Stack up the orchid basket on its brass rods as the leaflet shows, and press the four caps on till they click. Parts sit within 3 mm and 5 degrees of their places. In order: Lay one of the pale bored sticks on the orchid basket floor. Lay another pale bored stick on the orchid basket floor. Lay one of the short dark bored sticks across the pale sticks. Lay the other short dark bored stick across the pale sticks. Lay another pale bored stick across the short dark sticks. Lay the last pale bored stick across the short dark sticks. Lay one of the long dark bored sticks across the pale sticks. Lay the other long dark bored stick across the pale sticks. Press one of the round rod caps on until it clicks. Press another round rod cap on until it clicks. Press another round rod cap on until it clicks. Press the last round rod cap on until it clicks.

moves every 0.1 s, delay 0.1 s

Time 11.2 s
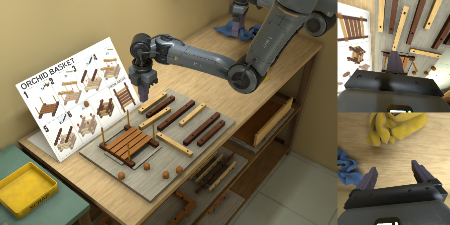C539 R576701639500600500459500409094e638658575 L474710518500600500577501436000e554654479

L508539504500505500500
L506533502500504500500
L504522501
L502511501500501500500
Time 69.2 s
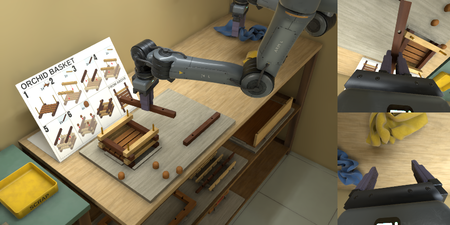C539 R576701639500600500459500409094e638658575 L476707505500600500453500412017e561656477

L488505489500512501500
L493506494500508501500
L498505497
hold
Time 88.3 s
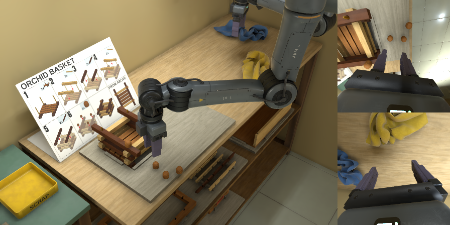C539 R576701639500600500459500409094e638658575 L485713456500600500551500414039e575659467

L516529493
L508522497
L502511499
L501503500
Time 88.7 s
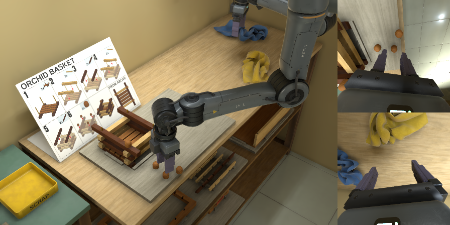C539 R576701639500600500459500409094e638658575 L493726453500600500551500414039e582659468

hold
hold
L499511500
L499521500
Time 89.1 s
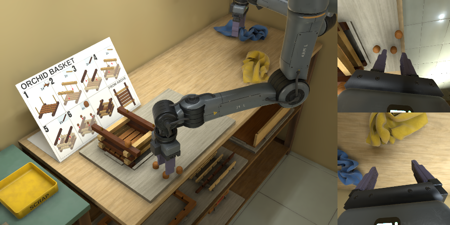C539 R576701639500600500459500409094e638658575 L494727453500600500551500414039e582659468

L500522501
L500518501
L500510500
hold
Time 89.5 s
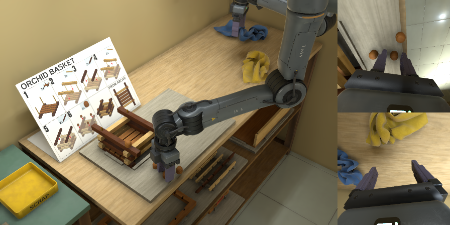C539 R576701639500600500459500409094e638658575 L494736453500600500551500414039e580659467

hold
L501500500500500500461
hold
hold
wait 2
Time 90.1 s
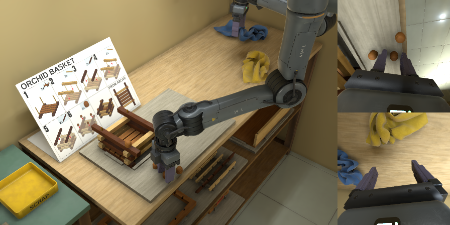C539 R576701639500600500459500409094e638658575 L494736453500600500551500414032e580659467

hold
hold
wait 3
L500490500
L499479502
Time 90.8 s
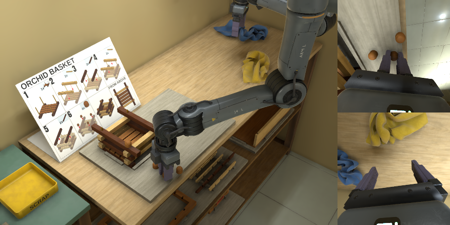C539 R576701639500600500459500409094e638658575 L494736453500600500551500414020e580659467

L497474507
L495474514
L493472523
L491470531
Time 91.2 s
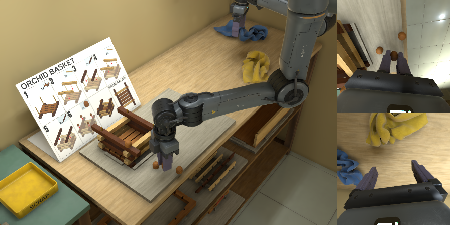C539 R576701639500600500459500409094e638658575 L493726456500600500551500414020e582659468

L489472536
L488475537
L488477539
L488481540
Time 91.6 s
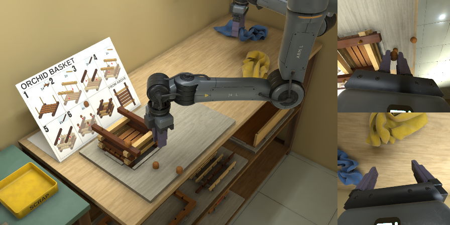C539 R576701639500600500459500409094e638658575 L488714471500600500551500414020e579659466

L489487535
L491493528
L494500520
L497504512
